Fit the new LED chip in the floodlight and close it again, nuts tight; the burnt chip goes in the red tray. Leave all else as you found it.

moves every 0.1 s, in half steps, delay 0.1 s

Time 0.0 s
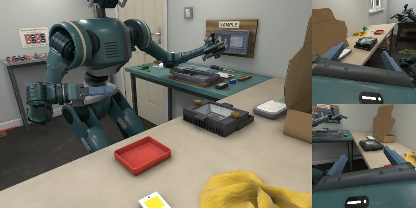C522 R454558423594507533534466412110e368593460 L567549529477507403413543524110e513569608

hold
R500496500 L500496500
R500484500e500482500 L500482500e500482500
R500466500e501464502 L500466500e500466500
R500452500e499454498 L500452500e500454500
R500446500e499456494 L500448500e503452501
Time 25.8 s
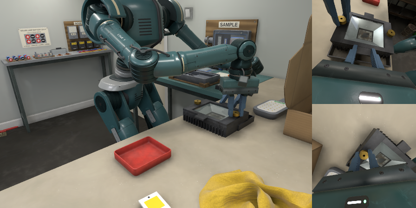C522 R559583417500600500401500489024e485534407 L560585446438558447435500576039e565556545

R499502503501378502500
R499502503499378503500
R499502503499378503500
R499502503501378502500
R499502503499378503500
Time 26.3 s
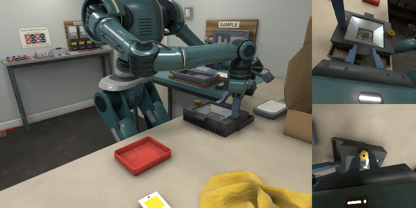C522 R559583417500600500465500406024e485529405 L560585446438558447435500576039e565556545

R499502503499378503500
R499502503499378503500e502494499
R499502503501380502500
R499502503501378502500
R499502503501378502500
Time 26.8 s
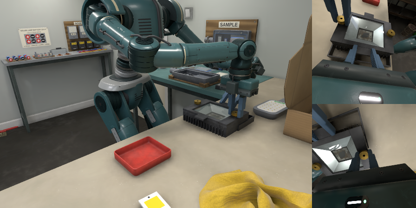C522 R559583417500600500568500427024e486526404 L560585446438558447435500576039e565556545

R499502503499378503500
R499502503499378503500
R499502503501378502500
R499502503501378502500
R499502503499378503500
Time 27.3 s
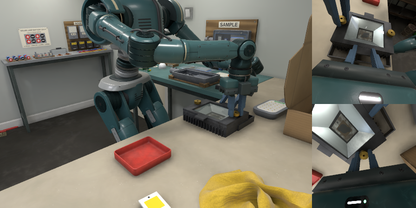C522 R559583417501600500596499529024e486522403 L560585446438558447435500576039e565556545

R499502503499378503500
R499502503499378503500
R499502503499394503530
R499502503499474503500
R499502503499562503500
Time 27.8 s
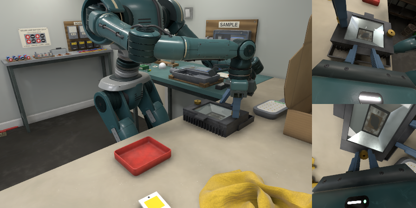C522 R559583417501600500521499598026e486519402 L560585446438558447435500576039e565556545

R500502500500606500500
R500502500499614498500
R500500500500616500500
R500500500500616500500e498518505
R500500500500616500500
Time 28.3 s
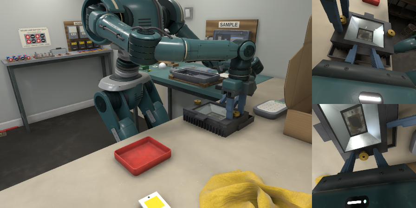C522 R559583418500600500586500552054e486521403 L560585446438558447435500576039e565556545

R500500500499614498500
R501500497499614498500
R500500500499616498500
R500500500500616500500
R500500500500614500500
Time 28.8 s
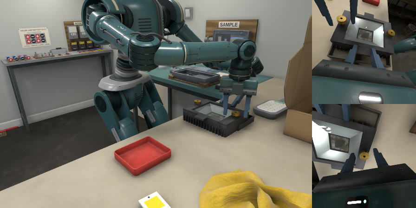C522 R559583418500600500587500451054e486525404 L560585446438558447435500576039e565555545

R502500499499614498500
R500500500499614498500
R500500500499614498500
R500500500500614500500
R501500502502616499500
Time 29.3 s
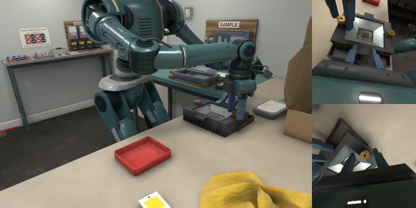C522 R559583418500600500502500400054e486528405 L560585446438558447435500576039e565555545

R500500500499616498460
R500500500499614498460
R500500500500606500460
R500500500500568500460
R500500500500526500500
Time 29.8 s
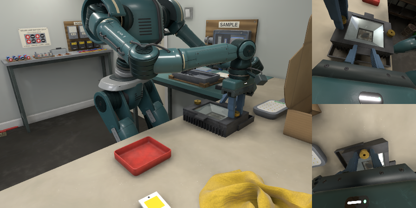C522 R559583418500600500415500447032e485531406 L560585446438558447435500576039e565555545

hold
hold
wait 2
R503500501500454500500
R503500501500406500500
R503500501500386500500
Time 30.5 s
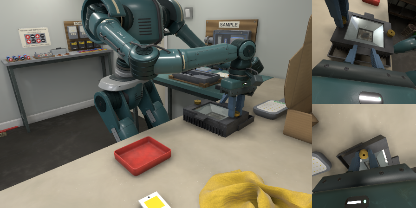C522 R559583418500600500415500447024e485531406 L560585446438558447435500576039e565555545

R503500501500384500500
R503500501501384502500e501490497
R502500504501382502500
R502500504500382500500
R502500504500382500500
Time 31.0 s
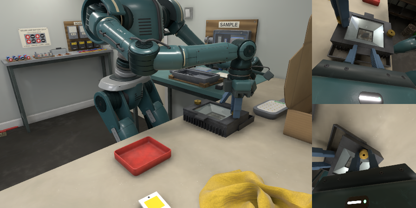C522 R558583417500600500502500400024e486528405 L560585446438558447435500576039e565556545

R503500505501384502500
R501500506501384502500
R501500506501382502500
R501500506501382502500
R500500509501382502500
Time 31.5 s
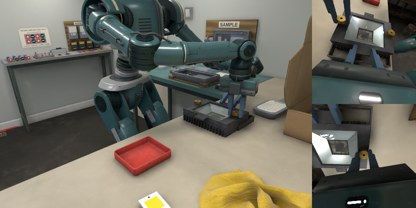C522 R559583417500600499588499452024e486524403 L560585446438558447435500576039e565556545

R499500507502382504500
R497500508502382504500
R497500508502382504500
R497498508502382504500
R496498506502384504500
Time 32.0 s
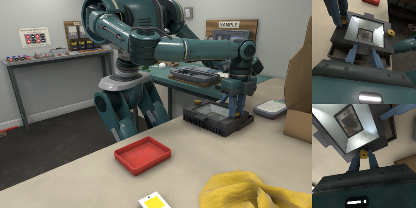C522 R559583417501600499585500553024e486521403 L560585447438558447435500576039e565555545

R496498506502384504500
R496498506501392502500
R496498505501430502500
R497498504501472502500
hold
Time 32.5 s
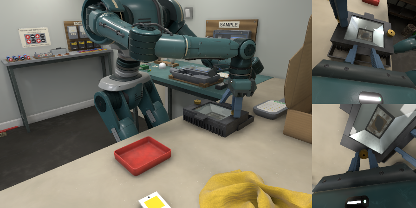C522 R559582417501600499510501600024e487518402 L559585447437557447435500576039e565555545

R497500504
R497496504
R497480504
R495464503503504501500e495490494
R487464496503528501500e486496489
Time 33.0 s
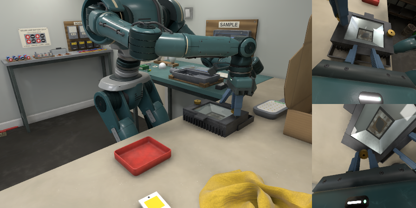C522 R559579418500600500508500600024e487517402 L559585447437557447435500576039e565555545

R474476484500558500500e476500483
R451490471500586500500e453498470
R436498463500604500500e434504464
R426500457500614500500
R425500460500616500500
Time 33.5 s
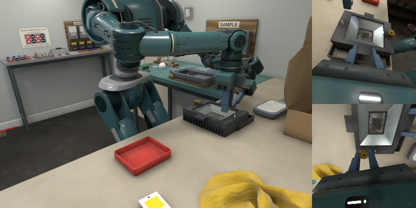C522 R548575411500600500569500572024e477517396 L559585447437557447435500576039e565555545

R424500458500616500500
R427504459500614500500
R430512460500616500500
R437524465500614500500
R456552475500608500500
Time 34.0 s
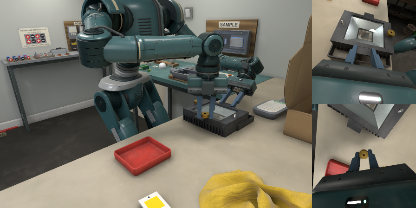C522 R528577401500600500597500475024e456519389 L559585447437557447435500576039e565555545

R475578486500598500500
R489578492500574500500
R496562497499548498500
R501540502499524498500
R501524502
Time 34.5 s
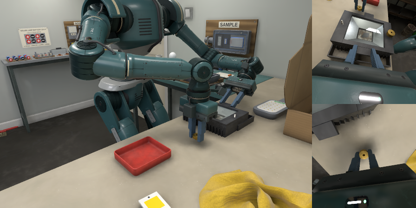C522 R523594398500600500560500420024e450526390 L559585447437557447435500576039e565555545

R500512500
hold
hold
R502500499500500500514
hold
hold
